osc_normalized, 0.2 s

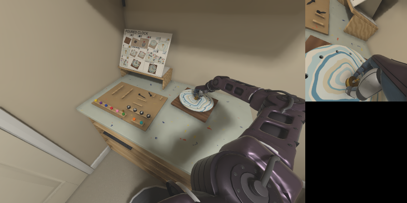R 392 -602 62, 0 1 -100, 97 -22 0, 15, tips 14 20 105, 13 58 106, 6 38 58, -9 35 52, -18 34 47. Base. Head -34 44. Camera 118 -50 530, 60 -40 -69, -56 -83 0

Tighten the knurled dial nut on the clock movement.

[0.000, 0.000, 0.000, 0.000, 0.000, 0.000, 0.58, -0.059, 0.015, 0.002, 0.053, -0.005, 0.005, 0.000, 0.000, 0.000, 0.000, 0.000, 0.000, 0.000, 0.000, 0.000, 0.000, 0.000, 0.000, 0.000, 0.000]
